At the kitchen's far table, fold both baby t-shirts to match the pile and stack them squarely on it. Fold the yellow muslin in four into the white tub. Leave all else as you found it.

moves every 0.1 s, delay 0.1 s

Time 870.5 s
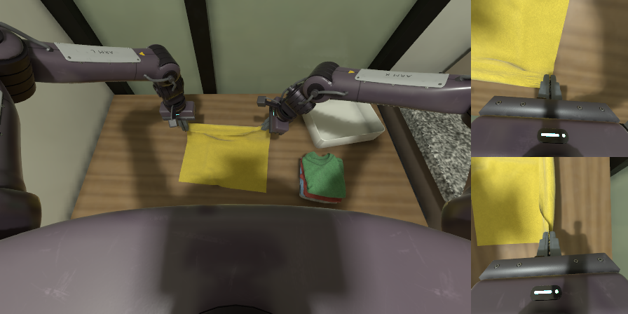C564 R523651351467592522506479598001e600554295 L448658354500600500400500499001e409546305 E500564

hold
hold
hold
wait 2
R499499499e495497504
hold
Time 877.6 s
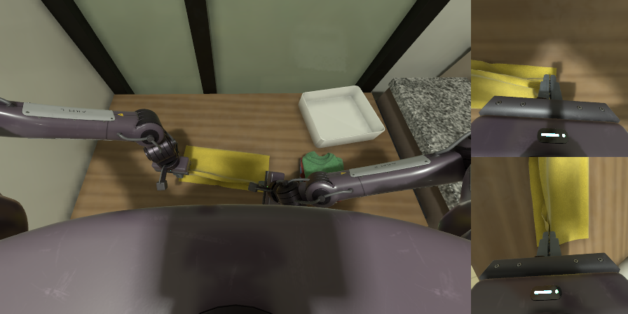C564 R520672303475587542511459591001e609573281 L445671310500600500401500512001e388556290 E500564

R499492486e508504488 L499498489
R500496486 L500500489
R500499487 L500500489
R500501488 L499501491
R500501489e502505494 L500501492
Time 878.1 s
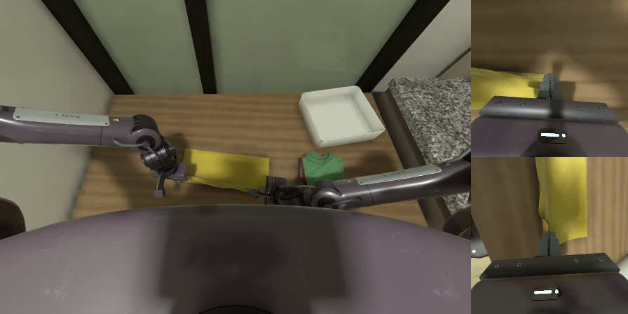C564 R520670297475587542512459591001e611575278 L444670305500600500401499512001e387557289 E500564

R500501493 Le499504498
L500500498
hold
hold
hold
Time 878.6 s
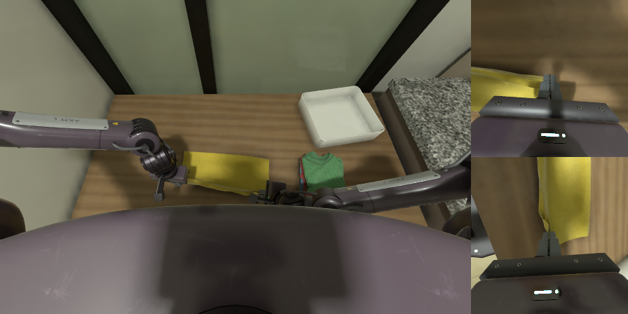C564 R520671294475587543511459591001e611577276 L444671303500600500401499512001e386558288 E500564

hold
L500499498
hold
hold
R500502499 L500502500
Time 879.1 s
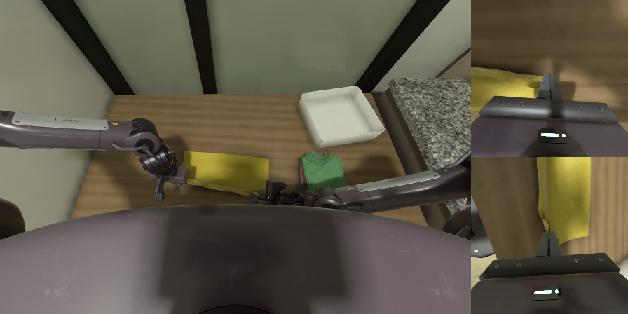C564 R520671294475587543511459591001e611577276 L444671303500600500401500512001e386558288 E500564

R499504499500500501500 L500504500
R499505499 L500505500
R500506500e501506496 L500505500
R500506501e501507494 L500505501500500499500
R501506501e501505495 L500506502
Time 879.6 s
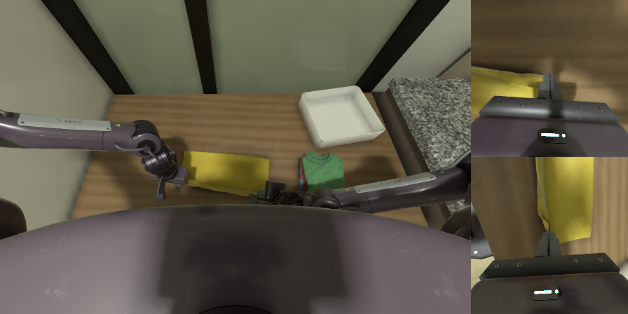C564 R520673295474587542512459591001e611579275 L444674303500600500401500512001e386559288 E500564

R501505503 L500506504
R500506505 L500506504
R500506505 L501505506
R501505505 L501505506
R500504505 L500504506
